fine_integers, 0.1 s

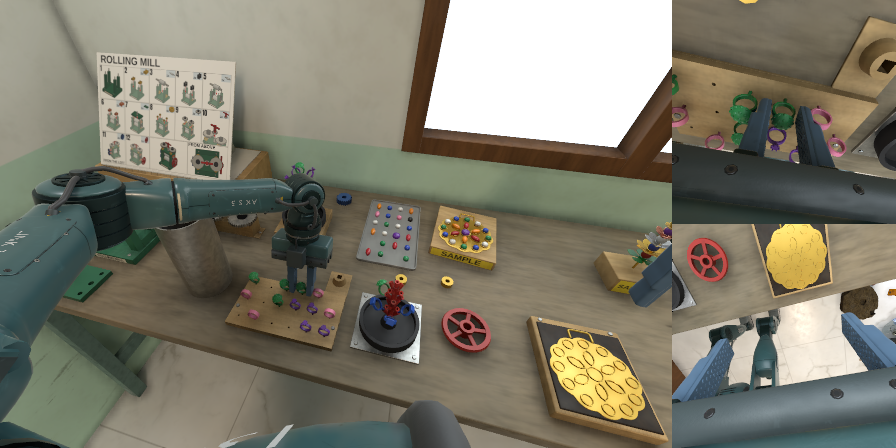R 377 -299 286, 0 0 -100, 0 -100 0, 110. L 453 195 38, -28 -1 -96, 2 -100 0, 26. Base. Head 16 41. Camera 110 23 545, 72 20 -66, 27 -96 0
37684,-29903,28620,31407,-33,13,11000,45305,19472,3783,31086,381,-4361,2600,0,0,0,2757,7212

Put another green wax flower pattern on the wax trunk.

37683,-29905,28618,31409,-34,13,11000,45301,19479,3803,31088,381,-4357,2100,-1,-3,0,2750,7212
